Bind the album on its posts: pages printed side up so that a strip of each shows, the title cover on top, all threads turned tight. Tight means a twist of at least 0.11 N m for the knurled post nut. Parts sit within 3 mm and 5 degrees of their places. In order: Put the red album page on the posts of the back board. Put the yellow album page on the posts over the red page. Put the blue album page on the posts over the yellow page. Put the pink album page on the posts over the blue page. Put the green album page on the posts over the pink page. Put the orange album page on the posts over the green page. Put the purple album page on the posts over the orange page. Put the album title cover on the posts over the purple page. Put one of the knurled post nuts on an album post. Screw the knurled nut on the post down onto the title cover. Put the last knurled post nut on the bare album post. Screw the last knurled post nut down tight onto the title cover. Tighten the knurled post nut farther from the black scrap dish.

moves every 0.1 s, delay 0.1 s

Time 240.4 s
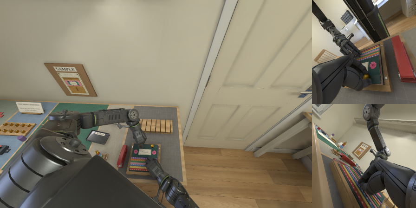C546 R487671307456576548449435557000t508534602i517538604m503541606r490551601l477540592e561624221 L475669336500600501450500587010t516472604i519447605m505450604r492464547l482465543e416589317 E533546

Lt494492497i500503499
Lt498497499i500501500m500501500
L500499498t502500500i500499500m499501500
Lt502501500i500498500m499500500
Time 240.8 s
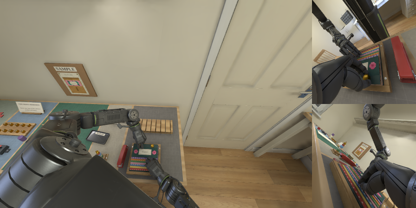C546 R487671308456576548449435557000t508534602i517538604m503541606r490551601l477540592e561624221 L474669335500600500451500587012t514473604i520447605m505448605r492464547l482465543e416589317 E533546

Lt501501500i499497500m500499500
Lt501502500i500497500m500498500
Lt500503500i500496500m500496500
Lt500504500i500498500
Lr500501501l500501501
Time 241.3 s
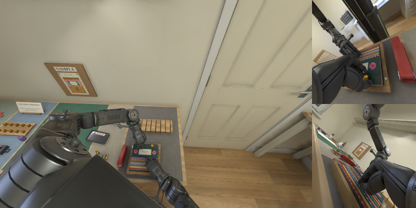C546 R487671308456576548449435557000t508534602i517538604m503541606r490551601l477540592e561624221 L474669335500600500451500587018t516476604i519444605m504446605r492464547l482465543e416589317 E533546

Lt498503500m500498500l500500502
Lt498503500i500499500m501497500r500502505l500501503
L500496499t497502500i501498500r500501504l501503503
L501492499500499500500l501502504
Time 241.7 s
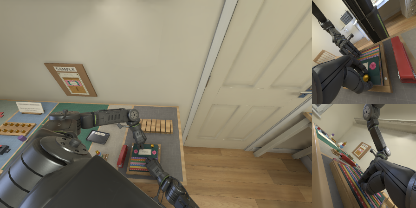C546 R487671308456576548449435557000t508534602i517538604m503541606r490551601l477540592e561624221 L474669335500600500451500587024t515479604i519442605m505443605r492465549l482465545e416589317 E533546

L502485499500492500500t499501500r500500502
L505481499500482500500l500500502
L513483498500470500500r500500502
L521489498500460499500l500500501e484487495
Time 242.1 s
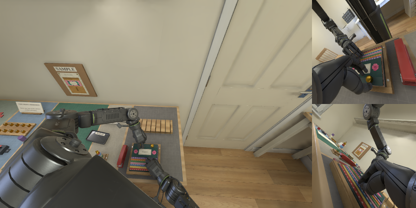C546 R487671308456576548449435557000t508534602i517538604m503541606r490551601l477540592e561624221 L475666335500600500446499584027t513481604i520441605m505441605r492466553l482467548e414587317 E533546

L528494497500454499500r500500502l500500501
L531497497500452499500
L533499497500450499500
L533500497500450499500
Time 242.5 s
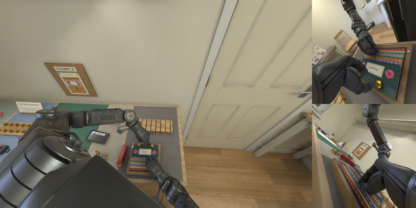C546 R487671308456576548449435557000t508534602i517538604m503541606r490551601l477540592e561624221 L482663335499600501415499552027t513481604i520441605m505441605r492466555l482467550e410583315 E533546

L531501497500452498500
L528503497500456498500
L521506497500465498500
L513510498500475498500t500498500i500501500m500501500
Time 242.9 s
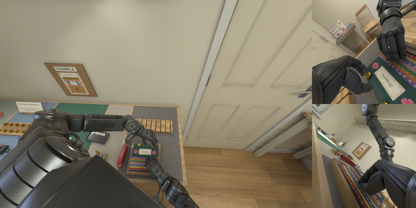C546 R487671308456576548449435557000t508534602i517538604m503541606r490551601l477540592e561624221 L491664335498600500400498503027t513481604i520441605m505441605r492466555l482467550e409584313 E533546

L506512499501485498500t500496499
L502513499t501488497i499505499m500505499r500500499l500500499
L500510499t499500500i500499500m500499500r500500501l500500501
L500506499500499500500t500493499i499503500m500503500r500500499l500500499
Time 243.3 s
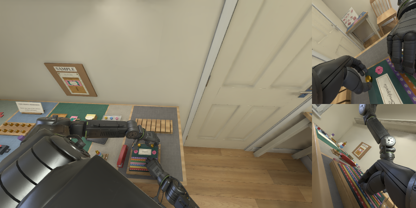C546 R487671308456576548449435557000t508534602i517538604m503541606r490551601l477540592e561624221 L494667334500600500402500482022t513477604i520442605m505443604r492466555l482467550e409589310 E533546

Lt499505501i500499501m500498501r500500501l500500501
hold
Lt500505501
hold
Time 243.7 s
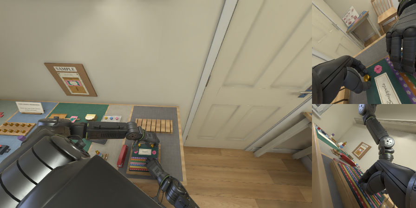C546 R487671308456576548449435557000t508534602i517538604m503541606r490551601l477540592e561624221 L494669334500600500402500481022t512477604i520443605m505443605r492466555l482467550e410590310 E533546

Lt500499500i500502500m500502500
Lt500495500i500505500m500505500
L500500499500503500500
L500500499500514501500t500496500i500504500m500504500
L500501499500527501500t500497499
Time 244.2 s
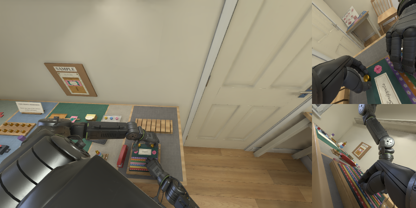C546 R487671308456576548449435557000t508534602i517538604m503541606r490551601l477540592e561624221 L494669334500600500402500481017t513476604i520446605m505446605r492466555l482467550e410590310 E533546

L500501500500538501500t501487496i499506498m500506498r500500498l501500498
L500500500500544500500t502478491i498511496m499510495
L500500500500548499500t503476490i498513495m499511494r500500497
L501499499500549499500t501477491m499511495l501500498
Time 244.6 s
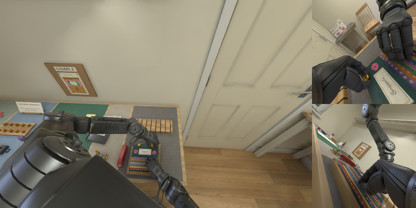C546 R487671308456576548449435557000t508534602i517538604m503541606r490551601l477540592e561624221 L494669334499600500401499514011t514473604i519448605m505449605r492466554l482467549e413588315 E533546

L501499499500550499500t499479491r500500498
L501499498500548499500t497480492i499511496m501509496r500500498l501500498
L500499498500537500500t494483493i499509497m501506497r500500498l500500498
L500499498500522500500t493486495i500508498m501504498r500500498l500500498
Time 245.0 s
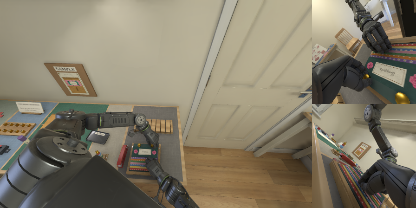C546 R487671308456576548449435557000t508534602i517538604m503541606r490551601l477540592e561624221 L494669334500600500421500561009t518472604i519449605m504451604r492466552l483467547e421591319 E533546

Lt491493497i500504499m501500499r500500498l500500498
Lt493497499i500502500m501498501r500500498
L499499498r499499498l500499499
Lt495495498i500502499m501500500r499499499
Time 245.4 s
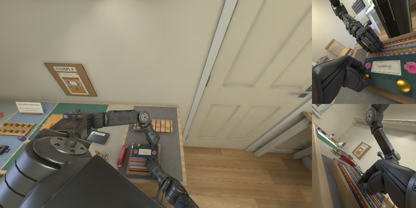C546 R487671307456576548449435557000t508534602i517538604m503541606r490551601l477540592e561624221 L494669334500600500434501575012t515474604i520449605m505449604r492466549l483467545e424592320 E533546

L501499500500498500500t497493498i500503499m500503499
L501499500500485500500t500498499i500501499m500501499r501500500
L501499500500469500500t501501500i500499500m499500500l500501500
L501499500500456500500t501502500i500498500m500499500
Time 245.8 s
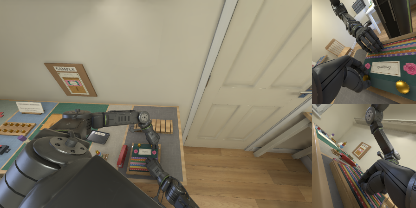C546 R487671308456576548449435557000t508534602i517538604m503541606r490551601l477540592e561624221 L494669334500600500432500573012t513474604i520449605m505448605r492466548l482466544e424592320 E533546

L500499499500449500500t501502500i500498500m500498500r500501500
L499499499500446500500t500502500i500497500m500497500
L500499499501445500500m500497500
L501499498500445499500t500501500m500497500
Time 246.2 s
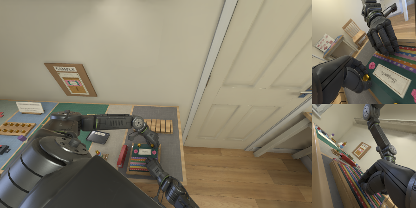C546 R487671308456576548449435557000t508534602i517538604m503541606r490551601l477540592e561624221 L494669334499600500405499531017t514476604i520447605m505446605r492466549l482467544e416589317 E533546

L502499498500447498500t499498501i500500501m500501501r499500507l500500506
L502498498500460497500t499497500i499500500m500501500
L501499499501478498500t501483495i499507498m500508497r499499504l500499504
L500499500501504499500t503468485i498516494m499516492r500499499l500499499
